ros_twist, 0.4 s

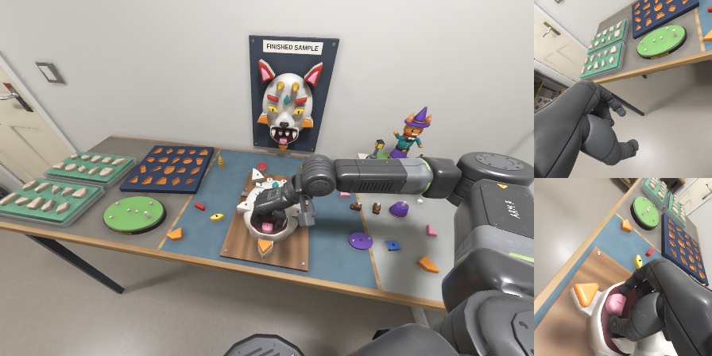R 379 -146 82, 1 0 -100, 50 86 0, 22, tips 15 22 125, 15 73 125, 6 44 63, -10 43 56, -22 41 52. L 273 419 225, 0 0 -100, -100 0 0, 24, tips 15 -20 124, 15 -74 125, 6 -44 74, -10 -40 66, -21 -39 59. Base. Camera 88 -29 551, 69 -27 -68, -35 -94 1

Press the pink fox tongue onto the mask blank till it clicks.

right_twist: {linear: {x: 0.000, y: -0.002, z: 0.012}, angular: {x: 0.00, y: 0.00, z: 0.00}}
right_gripper: {position: 0.025}
right_thumb: {thumb_x: 0.000, thumb_y: 0.000, thumb_z: 0.000}
right_index: {index_x: 0.000, index_y: -0.003, index_z: 0.000}
right_middle: {middle_x: 0.000, middle_y: 0.000, middle_z: 0.018}
right_ring: {ring_x: 0.000, ring_y: -0.001, ring_z: 0.009}
right_little: {little_x: -0.002, little_y: -0.001, little_z: 0.009}
left_twist: {linear: {x: 0.000, y: 0.000, z: 0.000}, angular: {x: 0.00, y: 0.00, z: 0.00}}
left_gripper: {position: 0.024}
left_thumb: {thumb_x: 0.000, thumb_y: 0.000, thumb_z: 0.000}
left_index: {index_x: 0.000, index_y: 0.000, index_z: 0.000}
left_middle: {middle_x: 0.000, middle_y: 0.000, middle_z: 0.000}
left_ring: {ring_x: 0.000, ring_y: 0.000, ring_z: 0.000}
left_little: {little_x: 0.000, little_y: 0.000, little_z: 0.000}
cmd_vel: {linear: {x: 0.000, y: 0.000}, angular: {z: 0.000}}
